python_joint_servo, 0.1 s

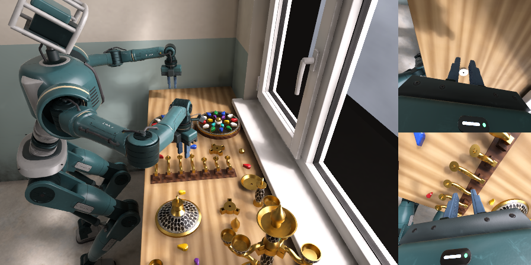R joints 90 57 -97 113 -93 83 30, 419 -245 787, 1 0 -100, 44 -90 0, 29. L joints 68 46 -60 70 -109 97 88, 554 364 782, 1 -1 -100, 94 -35 1, 21. Torso joints 260. Base. Camera 158 -1090 1505, 30 76 -57, 93 -36 0
right.servo_j([1.569, 1.002, -1.699, 1.971, -1.627, 1.447, 0.519])
right.gripper.move(0.029)
left.servo_j([1.181, 0.811, -1.041, 1.227, -1.900, 1.688, 1.541])
left.gripper.move(0.021)
torso.move(0.260)
base.move(0.000, 0.000, 0.000)

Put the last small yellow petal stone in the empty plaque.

right.servo_j([1.560, 1.173, -1.690, 2.000, -1.633, 1.451, 0.733])
left.servo_j([1.183, 0.811, -1.041, 1.229, -1.901, 1.690, 1.542])
